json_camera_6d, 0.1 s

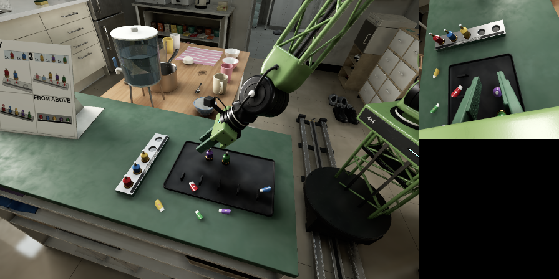R -28 19 603, -64 48 60, 19 -66 73, 33. Base. Camera 497, 4 -72 -69
{"arm": {"position": [-0.028, 0.019, 0.603], "rotation": [-0.746, -0.580, -0.328, 0.191, -0.658, 0.728], "gripper": 0.033}, "base": [0.000, 0.000, 0.000]}

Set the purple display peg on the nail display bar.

{"arm": {"position": [-0.008, 0.016, 0.605], "rotation": [-0.730, -0.616, -0.297, 0.264, -0.655, 0.708], "gripper": 0.033}, "base": [0.000, 0.000, 0.000]}
